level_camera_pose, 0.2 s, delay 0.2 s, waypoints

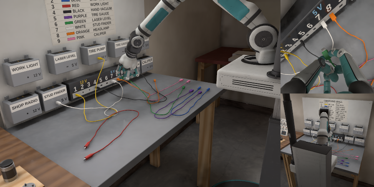R -119 395 1305, -37 87 32, 67 49 -56, 39, tips 0 28 99, 15 -2 146, 16 22 109, -16 22 108, -14 -2 146. Base. Camera 526, -2 36 93, 100 5 0
R470599576463587532567549444039t500500500i500500500m500500500r500500500l500500500 B500500500

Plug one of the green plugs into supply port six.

R458609586461587531568550446038t500500501i487501494l513501494
